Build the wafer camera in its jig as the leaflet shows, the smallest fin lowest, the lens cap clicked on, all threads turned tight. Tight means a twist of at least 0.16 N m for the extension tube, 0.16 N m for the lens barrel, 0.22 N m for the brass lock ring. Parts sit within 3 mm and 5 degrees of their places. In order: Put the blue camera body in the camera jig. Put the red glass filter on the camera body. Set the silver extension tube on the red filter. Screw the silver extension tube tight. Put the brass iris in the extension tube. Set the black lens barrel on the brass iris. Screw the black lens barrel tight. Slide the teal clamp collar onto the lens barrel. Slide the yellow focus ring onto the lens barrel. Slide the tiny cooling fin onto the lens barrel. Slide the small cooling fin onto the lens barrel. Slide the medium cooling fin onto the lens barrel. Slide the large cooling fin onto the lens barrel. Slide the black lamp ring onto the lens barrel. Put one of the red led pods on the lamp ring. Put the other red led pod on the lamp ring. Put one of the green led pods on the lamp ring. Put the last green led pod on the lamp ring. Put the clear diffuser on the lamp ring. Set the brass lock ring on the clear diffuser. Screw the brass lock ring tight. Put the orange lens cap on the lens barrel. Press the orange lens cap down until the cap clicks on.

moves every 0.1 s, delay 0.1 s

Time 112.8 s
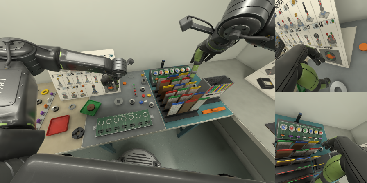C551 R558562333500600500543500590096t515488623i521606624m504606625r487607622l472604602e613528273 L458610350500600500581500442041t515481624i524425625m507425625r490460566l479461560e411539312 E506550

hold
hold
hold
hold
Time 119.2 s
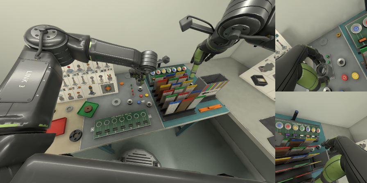C551 R558562333500600500543500590096t515488623i521606624m504606625r487607622l472604602e613528273 L499596348501600501541500409033t515477624i524430625m506429625r490457556l478458551e434531316 E506550

hold
hold
hold
B499502502
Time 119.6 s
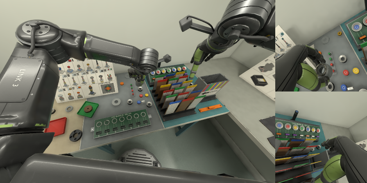C551 R558562333500600500543500590096t515488623i521606624m504606625r487607622l472604602e613528273 L499595347500600500541500409033t515477624i524430625m506429625r490457556l478458551e434531316 E506550

B498508508
Lt503483496 B495517517
B492527526
B489536534
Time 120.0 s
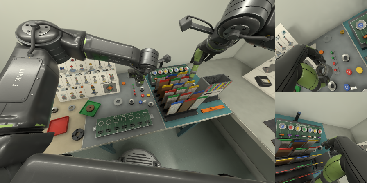C551 R556563333499600500543500590096t515488623i521606624m504606625r487607622l472604602e607527275 L498595346500600500541500409033t516477624i524430625m506429625r490457556l478458551e429531315 E506550

B486543541
B484549548
B482554554
B480558558
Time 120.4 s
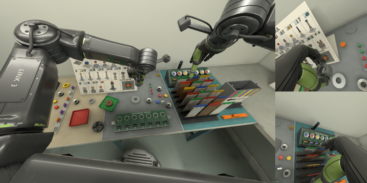C551 R557562332500600500543500590096t515488623i521606624m504606625r487607622l472604602e608527275 L498595346500600500541500409033t516477624i524430625m506429625r490457556l478458551e428531314 E506550

B479562561
B478564563
B478565564
B478565564
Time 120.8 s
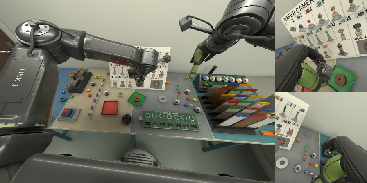C551 R557562332500600500543500590096t515488623i521606624m504606625r487607622l472604602e612527273 L499595346500600500541500409033t516477624i524430625m506429625r490457556l478458551e434531316 E506550

B479563562
B479559559
B481555555
B483550549
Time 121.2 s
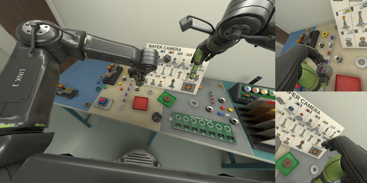C551 R558562332500600500543500590096t515488623i521606624m504606625r487607622l472604602e614528273 L499595346500600500541499409033t516477624i524430625m506429625r490457556l478458551e435531316 E506550

B486545543
B488537536
B491529529
B494519520
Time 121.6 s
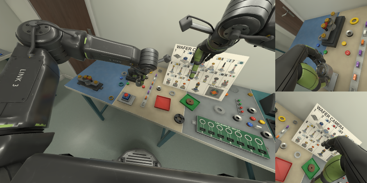C551 R558562333500600500543500590096t515488623i521606624m504606625r487607622l472604602e612528274 L500595347501600500541499409033t516477624i524430625m506429625r490457556l478458551e434531315 E506550

Lt500483496m499508498 B497511511
hold
hold
hold
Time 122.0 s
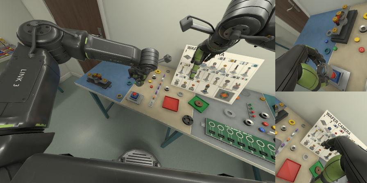C551 R558562333500600500543500590096t515488623i521606624m504606625r487607622l472604602e614528273 L500595347500600500541500409033t516477624i524430625m506429625r490457556l478458551e436531317 E506550

hold
hold
L497501498500493500500
L497503499500485500500
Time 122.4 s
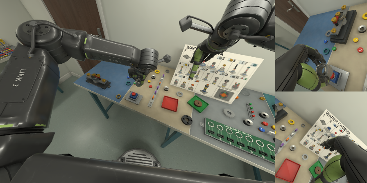C551 R557562333500600500543500590096t515488623i521606624m504606625r487607622l472604602e612528273 L499595346500600500542500409033t515477624i524430625m505429625r490457556l478458551e435531316 E506550

L498507499500474500500
L497509500500464500500
L497511499500459500500e531505501
L496511498500458501500e533498498
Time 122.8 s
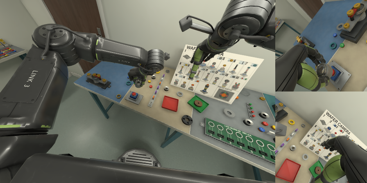C551 R558562333500600500543500590096t515488623i521606624m504606625r487607622l472604602e613528274 L498598347501600499571499430033t515477624i524430625m505429625r490457556l478458551e442534318 E506550

L495510499501457501500e530502498
L495510499501456500500e525508499
L495512499500456500500
L496511500500457500500e513529504
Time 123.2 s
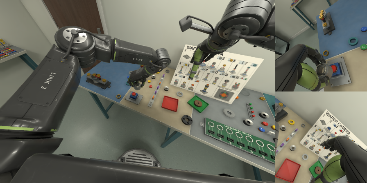C551 R557562333500600500543500590096t515488623i521606624m504606625r487607622l472604602e612528274 L497604346500600500600500496033t515477624i524430625m505429625r490457556l478458551e456537317 E506550

L496512499500457500500e507535505
L495512498501457500500e503527503
L495511498501456500500e501520502
L495511499500456500500e499514501
